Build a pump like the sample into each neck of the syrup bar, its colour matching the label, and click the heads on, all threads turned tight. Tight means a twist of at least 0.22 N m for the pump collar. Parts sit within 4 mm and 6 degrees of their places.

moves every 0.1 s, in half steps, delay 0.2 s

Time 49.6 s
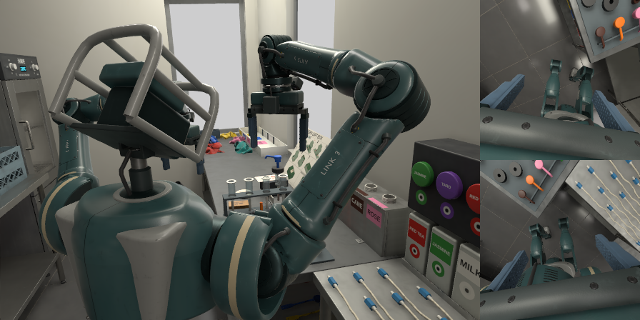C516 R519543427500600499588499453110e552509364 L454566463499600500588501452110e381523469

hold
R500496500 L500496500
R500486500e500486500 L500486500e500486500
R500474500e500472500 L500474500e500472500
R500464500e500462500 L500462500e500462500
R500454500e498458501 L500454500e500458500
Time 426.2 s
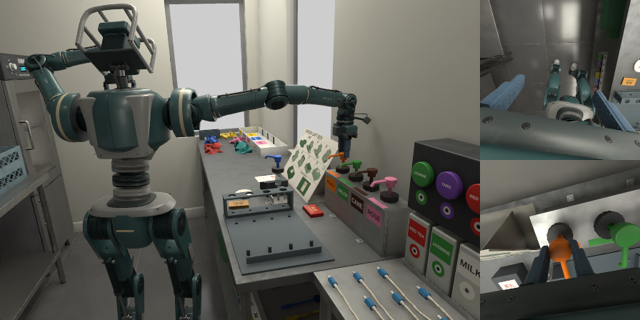C516 R601586554501600501517500402033e531520529 L365527608500600500600500492110e297484585

hold
R500536500
hold
hold
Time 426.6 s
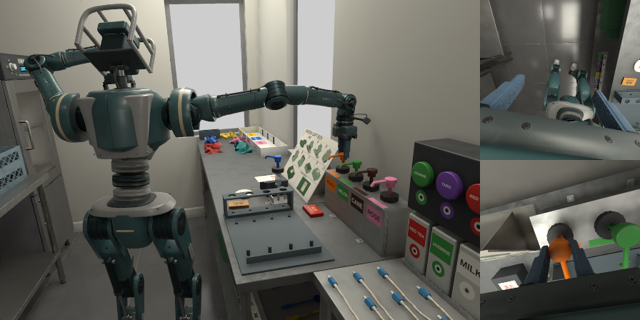C516 R601587554501600501517501401033e531521529 L365528608500600500600500492110e297484585

R498540501
R498542501
R498546501
R498548501
hold
R498548501
hold
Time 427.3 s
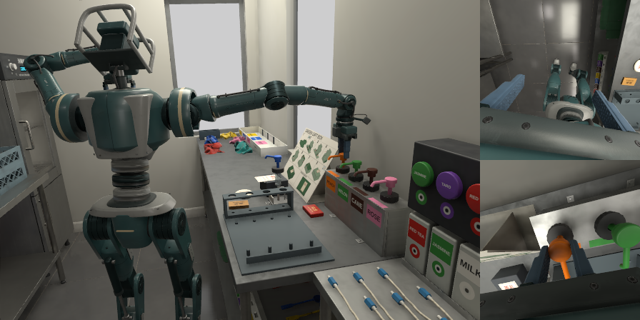C516 R601587554502600501517501401033e531521529 L365528608500600500600500492110e297484585

hold
R498530501
R500522500
R500512500
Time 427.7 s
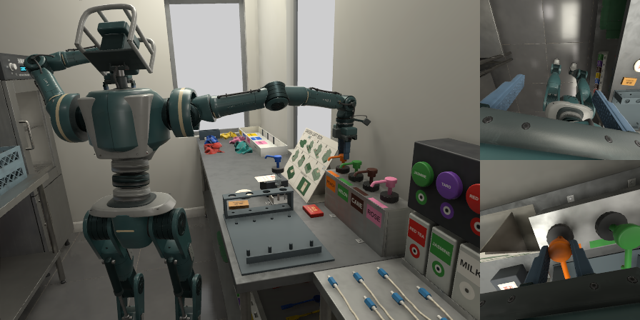C516 R601588554501600501517500401033e531522529 L365528608500600500600500492110e297485585

R498504501
R497496499
R497488499
R500488500
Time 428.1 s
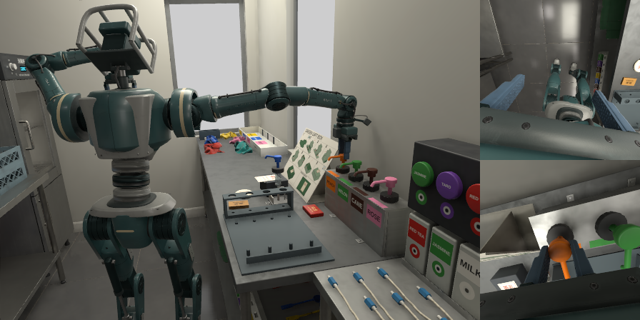C516 R601588554500600500517500402033e531521529 L366527608499600500600501492110e297485585

R500494500
hold
hold
R500496500499500498517
hold
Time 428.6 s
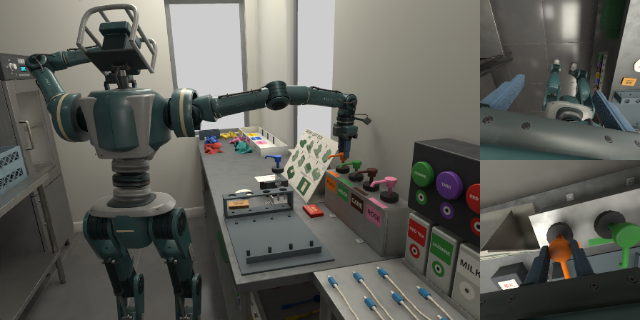C516 R601587554499600500517500402033e531520529 L366527608499600500600501492110e297484585

hold
R498502501501500502500
hold
R500502500
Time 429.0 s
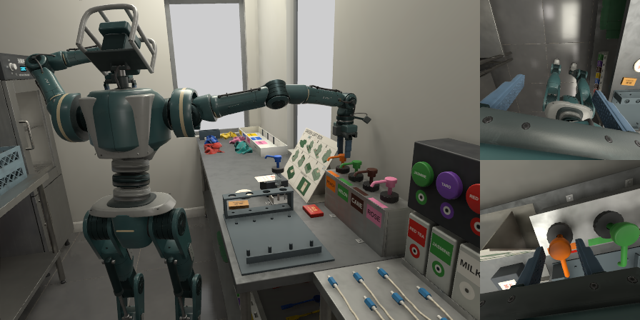C516 R601586554500600500517500402050e531520529 L366527608499600500600501492110e297484585

hold
hold
R500482500
R496464500e494470500
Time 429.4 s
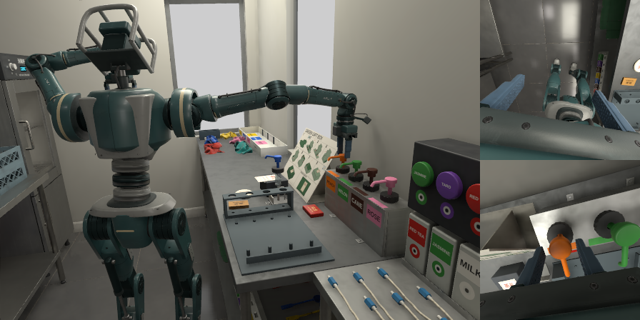C516 R601586554500600500517500402050e531520529 L366527608499600500600501492110e297484585

R482458498
R464462496
R442464492
R422468486500500500500
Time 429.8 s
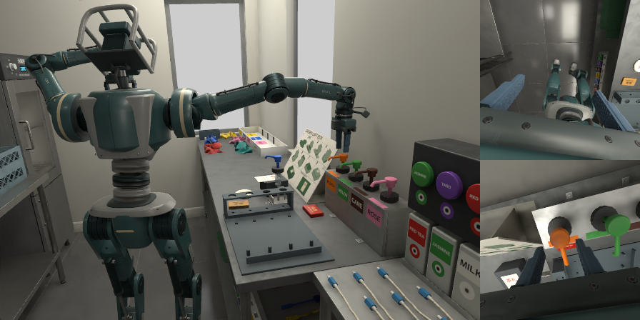C516 R598579553500600500517500401050e529514528 L366527609499600500600501492110e297485585

R410468482
R408470483e444418457
R425476487
R449482493e469468473
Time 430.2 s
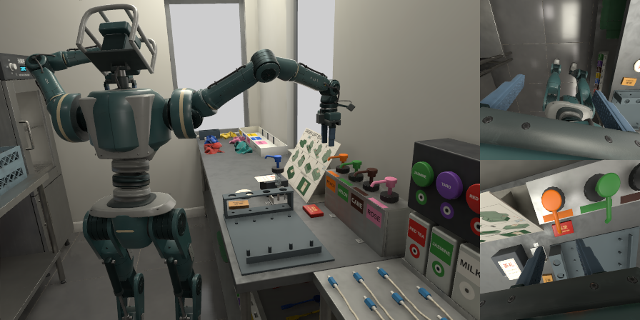C516 R581572550500600500517500401050e520495517 L366527608499600500600501492110e297485585

R475492496e487492481
hold
hold
R499500503
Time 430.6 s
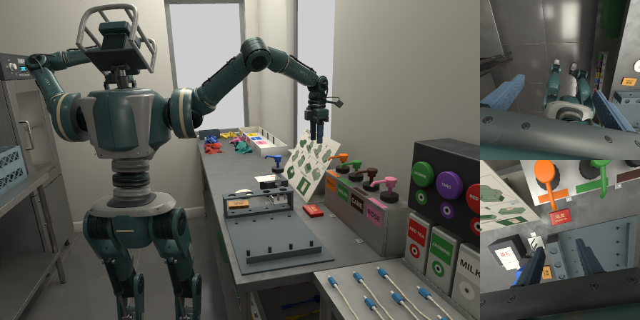C516 R571569548500600500517500401050e513486511 L366527608499600500600501492110e297484585

hold
R500500500
hold
hold
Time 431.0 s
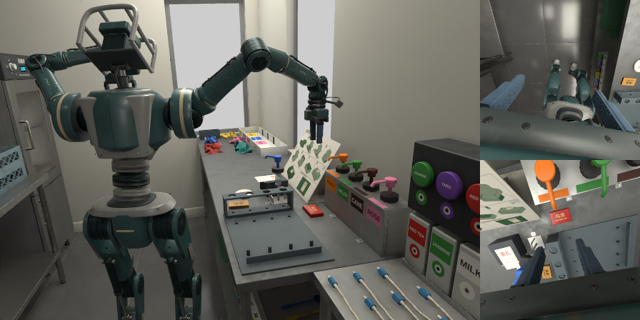C516 R571569549500600500517500401050e513486511 L366527608499600500600501492110e297484585

hold
hold
hold
hold
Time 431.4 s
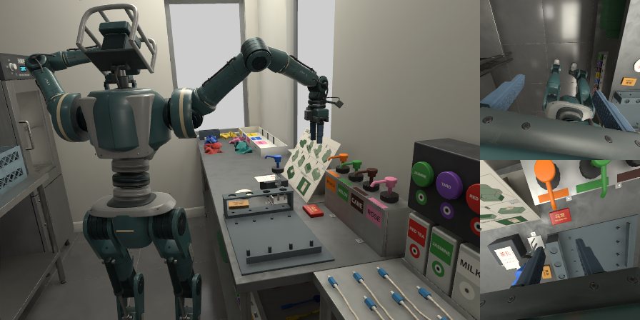C516 R571569548500600500517500401050e513486511 L366527608499600500600501492110e297484585

hold
hold
hold
hold
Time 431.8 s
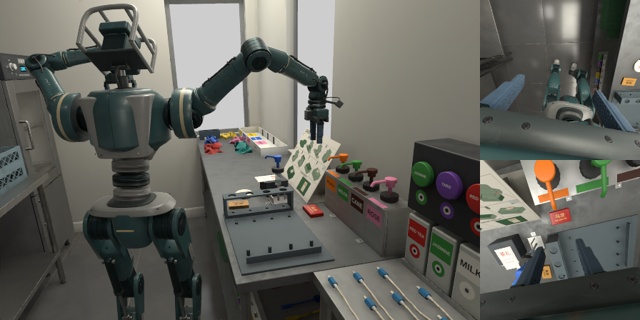C516 R571569548500600500517500401050e513486511 L366527608499600500600501492110e297484585

done
